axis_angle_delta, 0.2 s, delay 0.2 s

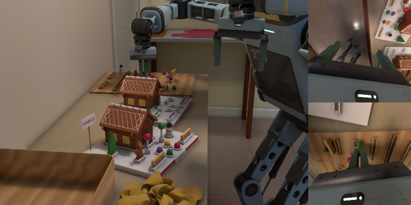R 479 -358 78, 0 1 -100, 97 -26 0, 7. L 401 271 265, 0 0 -100, 64 -77 0, 110. Base. Camera 920 1105 501, -30 -89 -34, -95 32 -1

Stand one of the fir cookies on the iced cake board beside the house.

right position: -0.1 4.1 2.5; rotation: -0.03 -0.05 -1.00 7.1; gripper: 0.8
left position: 0.0 0.0 0.0
base: 0.0 0.0 0.0
